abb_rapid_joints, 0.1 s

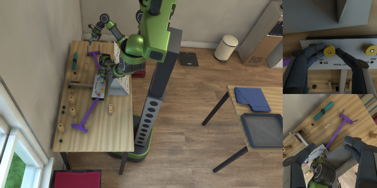R joints 18 1 127 41 -107 105, 482 -287 1163, 25 -11 -96, -34 -94 2, 71, tips 0 -45 146, 12 44 147, -12 43 147. L joints -57 28 39 -18 -101 -27, 353 -137 863, 0 -1 -100, -7 100 -1, 25, tips 0 22 145, 12 -21 147, -12 -20 146. Torso joints 831. Base. Camera -8 1052 2446, 0 -59 -81, -97 -20 15
T_ROB_R: MoveAbsJ [18.5,1.1,126.9,40.7,-106.7,104.8], vmax, fine, tool0;
T_ROB_R: g_MoveTo 71.2;
T_ROB_R: Set_thumb [0.0,-44.7,145.5];
T_ROB_R: Set_index [11.5,43.8,146.8];
T_ROB_R: Set_middle [-11.5,43.5,146.8];
T_ROB_L: MoveAbsJ [-56.9,27.7,38.8,-18.2,-101.3,-27.1], vmax, fine, tool0;
T_ROB_L: g_MoveTo 25.1;
T_ROB_L: Set_thumb [0.0,21.6,145.2];
T_ROB_L: Set_index [11.5,-20.7,146.7];
T_ROB_L: Set_middle [-11.5,-20.5,146.1];
Set_torso [831.5];
Set_base [0.0,0.0,0.0];

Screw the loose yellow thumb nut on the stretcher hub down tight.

T_ROB_R: MoveAbsJ [18.5,1.1,126.8,40.7,-106.7,104.8], vmax, fine, tool0;
T_ROB_R: g_MoveTo 71.8;
T_ROB_R: Set_thumb [0.0,-44.5,145.8];
T_ROB_R: Set_index [11.5,44.3,146.7];
T_ROB_R: Set_middle [-11.5,43.9,147.1];
T_ROB_L: MoveAbsJ [-55.2,29.5,36.1,-10.4,-103.4,-14.8], vmax, fine, tool0;
T_ROB_L: g_MoveTo 34.1;
T_ROB_L: Set_thumb [0.0,26.1,145.2];
T_ROB_L: Set_index [11.5,-26.2,146.8];
T_ROB_L: Set_middle [-11.5,-26.0,146.2];
